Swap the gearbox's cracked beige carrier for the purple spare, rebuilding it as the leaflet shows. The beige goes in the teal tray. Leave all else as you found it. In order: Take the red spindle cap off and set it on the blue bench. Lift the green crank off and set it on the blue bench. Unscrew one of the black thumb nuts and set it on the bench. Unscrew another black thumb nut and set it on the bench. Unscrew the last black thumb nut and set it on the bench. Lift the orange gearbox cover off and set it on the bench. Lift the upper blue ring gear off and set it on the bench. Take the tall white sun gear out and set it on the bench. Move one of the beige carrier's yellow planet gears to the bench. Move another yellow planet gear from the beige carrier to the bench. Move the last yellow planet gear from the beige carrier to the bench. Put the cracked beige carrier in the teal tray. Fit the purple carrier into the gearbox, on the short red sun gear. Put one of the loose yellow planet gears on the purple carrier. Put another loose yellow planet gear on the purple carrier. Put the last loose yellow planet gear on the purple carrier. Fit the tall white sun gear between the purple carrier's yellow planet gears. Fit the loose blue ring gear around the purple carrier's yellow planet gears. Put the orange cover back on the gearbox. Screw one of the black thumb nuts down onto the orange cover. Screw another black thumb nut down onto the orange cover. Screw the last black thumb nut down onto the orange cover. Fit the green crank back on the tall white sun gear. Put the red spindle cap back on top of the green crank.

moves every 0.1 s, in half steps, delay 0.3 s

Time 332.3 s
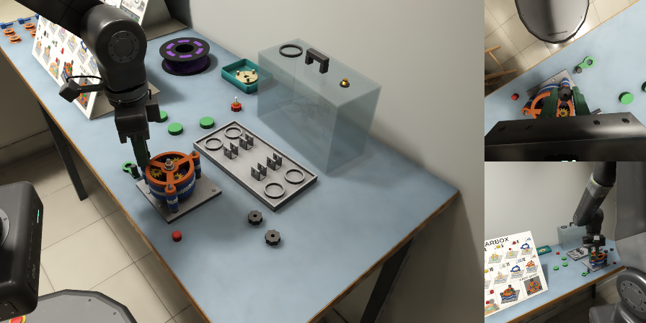C543 R454626381500600500477500597025e402493364

R500500500500528500500
R500500500500560500500
R500500500500588500500
R500500500500606500500
R500500500500616500500
R500500500500618500500
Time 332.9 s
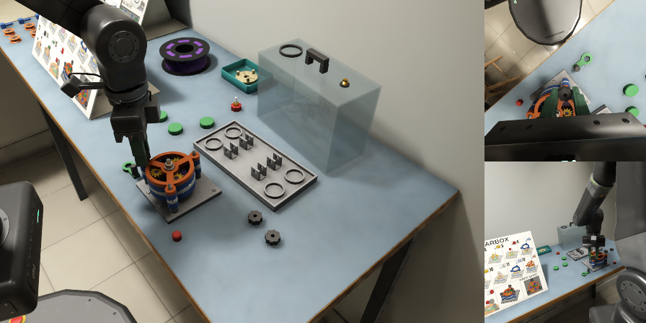C543 R454626381500600500498500600025e402493364

R500500498500618500500
R500500498500616500500
R500500498500616500500
R500500498500618500500
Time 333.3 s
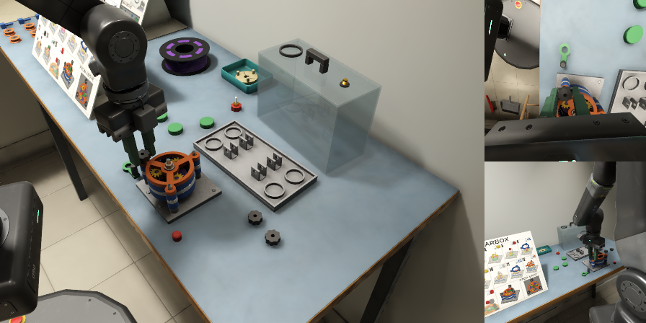C543 R454626381500600500572500570025e402493364

R500500498500618500500
R500500498500616500500
R498500500500616500500
R498500500500618500500
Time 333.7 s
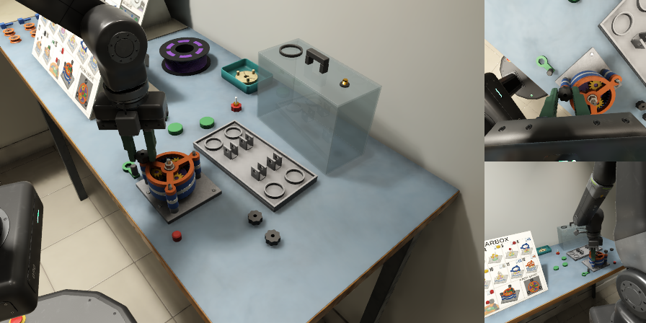C543 R455626381500600500600500491025e402493364

R498500500500618500500
R498500498500618500500
R498500500500616500500
R498500500500616500500
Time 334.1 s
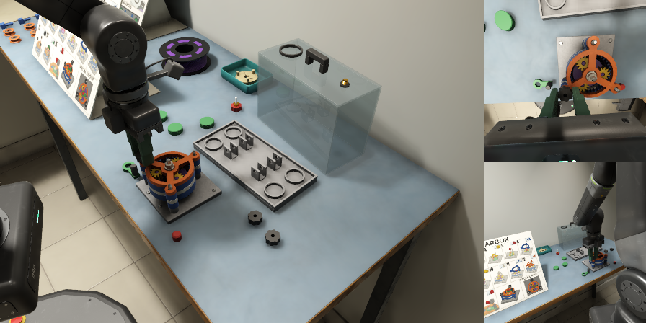C543 R455626381500600500557500418025e402493364

R498500500500618500500
R498500500500618500500
R498500500500618500500
R498500500500618500500
